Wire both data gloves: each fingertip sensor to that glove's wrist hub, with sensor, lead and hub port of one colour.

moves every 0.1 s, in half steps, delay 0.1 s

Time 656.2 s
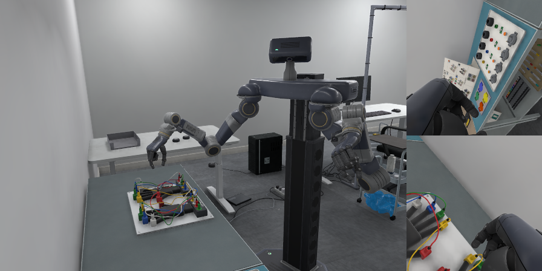C514 R439617591501600498425499434025t515519624i515575626m506543574r490540566l479539560e505614648 L614591470524577440593500537011t515472624i515434626m506457574r490460566l478461560e659616522

R554462578523486520500
R552460579523488520500
R552460579521488521500
R552462579521488521500
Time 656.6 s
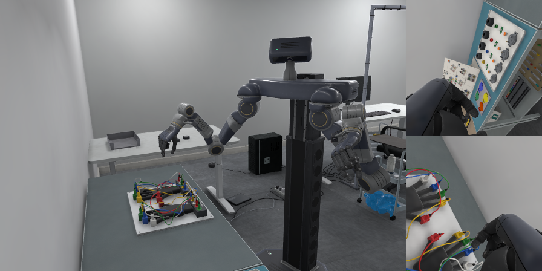C514 R450608608484598514431499427025t515519624i515575626m506543574r490540566l479539560e510616656 L614591470524577440593500537011t515472624i515434626m506457574r490460566l478461560e659616522

R552462579520486522500
R552462579521486524500
R552460577521488524500e537504539
R548462572519488524500e538502536
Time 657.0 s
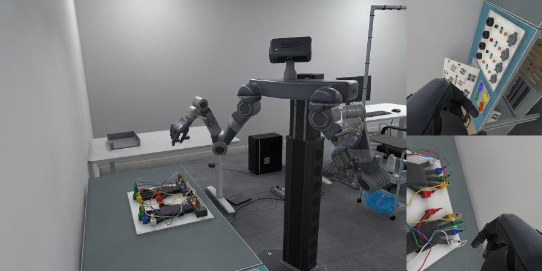C514 R461600626465590526439499421025t515519624i515575626m506543574r490540566l479539560e517618664 L614591470524577440593500537011t515472624i515434626m506457574r490460566l478461560e659616522

R543466563517488522500
R534474550513490518500
R522480537509494513500
R512490519
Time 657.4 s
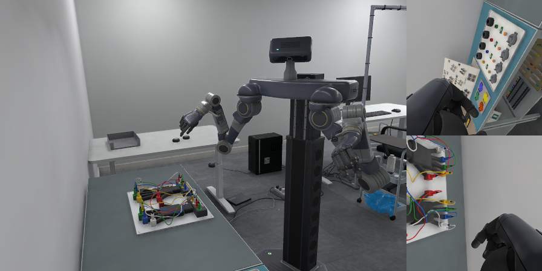C514 R470592640448579533446500416025t515519624i515575626m506543574r490540566l479539560e525619670 L614591471524577440593500537011t515472624i515434626m506457574r490460566l478461560e659616522

hold
hold
hold
R501498501
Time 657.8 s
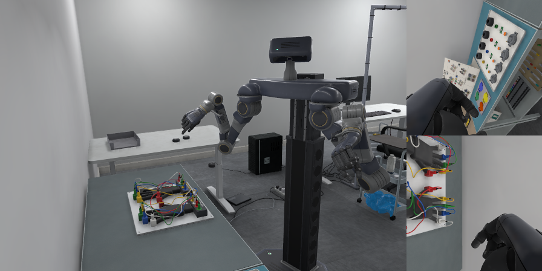C514 R471591642446577534446500416025t515519624i515575626m506543574r490540566l479539560e527620670 L614591470524577440593500537011t515472624i515434626m506457574r490460566l478461560e659616522

hold
hold
hold
hold
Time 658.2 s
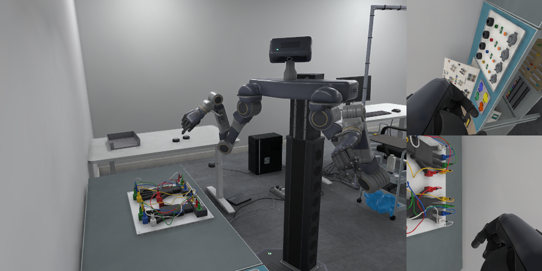C514 R471591642446577534446500416025t515519624i515575626m506543574r490540566l479539560e527620670 L614591470524577440593500537011t515472624i515434626m506457574r490460566l478461560e659616522

hold
hold
hold
hold
